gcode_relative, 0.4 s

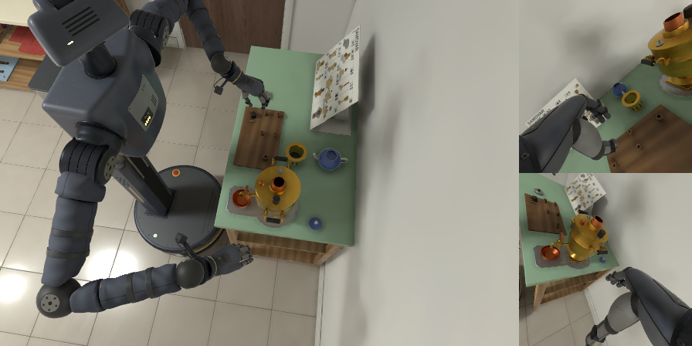R 428 -340 268, 0 0 -100, 73 68 0, 96, tips 15 -12 123, 21 106 124, 4 106 125, -13 107 122, -28 104 102. L 396 273 239, 19 -3 -98, -98 9 -19, 38, tips 15 -20 125, 24 -73 125, 7 -73 126, -10 -40 66, -21 -39 59. Base. Camera 542 -484 1313, -7 40 -92, 98 19 1

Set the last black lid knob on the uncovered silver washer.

T2 G91 G1 X-22.3 Y57.9 Z-88.7 A0.5 B-0.4 C8.8 S37.8
